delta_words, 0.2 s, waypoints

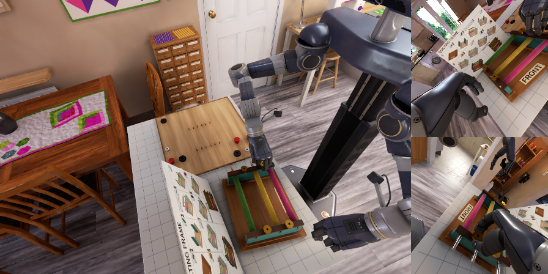R 160 723 458, 2 100 0, 25 -1 -97, 19, tips 15 30 124, 23 63 126, 6 64 125, -10 43 56, -22 42 51. L 288 663 165, 0 100 0, 100 0 -1, 32, tips 15 -23 124, 23 -70 125, 6 -70 125, -10 -40 66, -22 -39 60. Base. Camera 1715, -8 76 65, 99 10 0

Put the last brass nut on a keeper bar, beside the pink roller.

R down 6 close 15t501513497i499492498m500494498r499500500l501499500 L right 0 close 1t501500499i500500500m500500500r500500499l500500500 B500500500
